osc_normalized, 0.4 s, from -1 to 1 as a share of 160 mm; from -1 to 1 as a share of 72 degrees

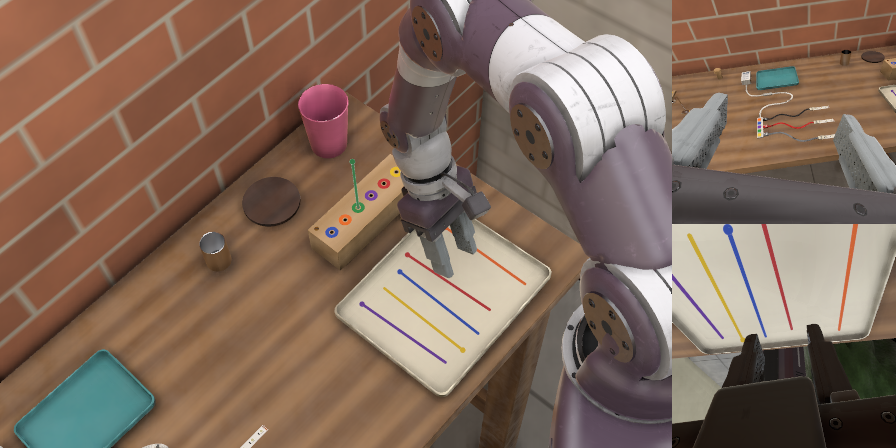R 184 -476 83, -21 29 -93, -69 -72 -7, 40. L 336 43 301, 62 -73 -29, -78 -56 -27, 94. Camera 276 134 1098, 5 -55 -83, -100 3 -8

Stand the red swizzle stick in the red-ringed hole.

[-0.024, 0.018, -0.148, 0.052, 0.128, 0.026, 0.14, 0.000, 0.000, 0.000, 0.000, 0.000, 0.000, -1.00]
